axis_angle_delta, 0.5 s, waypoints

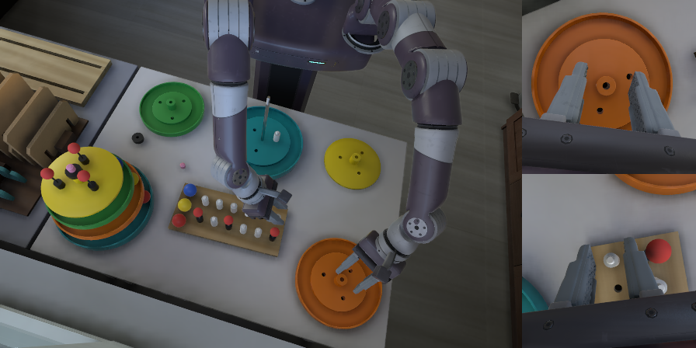R 549 39 83, 3 57 -82, 100 -8 -2, 32. L 681 222 110, 39 -33 -86, -65 -76 0, 46. Base. Camera 837 -24 887, -44 0 -90, -16 98 8

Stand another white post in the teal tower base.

right position: -0.2 0.0 -4.1; rotation: 0.27 -0.90 -0.35 0.4
left position: 0.0 -0.1 0.1
base: 0.0 0.0 0.0
